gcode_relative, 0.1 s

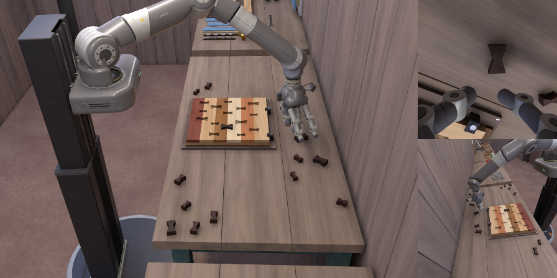R 733 97 76, 3 -7 -100, 33 -94 8, 27, tips 0 -27 176, 30 125 157, 0 24 178, -30 125 157. Base. Camera 419 -1309 1077, -1 80 -60, 100 -2 -4

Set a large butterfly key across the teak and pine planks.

G91 G1 X11.6 Y-1.9 Z-6.8 A-0.2 B0.4 C1.0 S28.1
